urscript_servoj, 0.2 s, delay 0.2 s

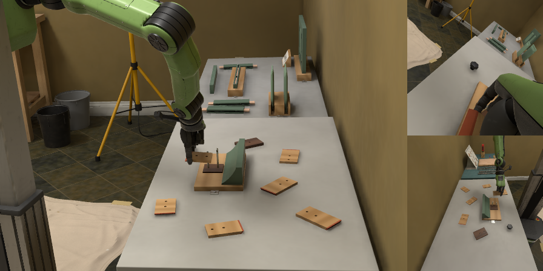R joints -56 69 102 -5 61, 255 -428 104, 0 0 -100, 98 18 0, 34, tips 15 13 124, 15 80 125, 6 44 63, -10 42 56. Torso joints 918. Base. Camera -1196 -916 771, 89 27 -37, 27 -96 -5
servoj([-0.9731, 1.2055, 1.7738, -0.0909, 1.0612])
rq_move(165)
set_thumb([0.015, 0.013, 0.124])
set_index([0.015, 0.080, 0.125])
set_middle([0.006, 0.044, 0.063])
set_ring([-0.010, 0.042, 0.056])
set_torso([0.918])
set_base([0.000, 0.000, 0.0000])

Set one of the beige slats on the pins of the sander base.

servoj([-0.9740, 1.2070, 1.7744, -0.0909, 1.0630])
rq_move(206)
set_thumb([0.016, 0.023, 0.123])
set_index([0.016, 0.071, 0.124])
set_middle([0.006, 0.045, 0.063])
set_base([-0.011, 0.000, 0.0103])
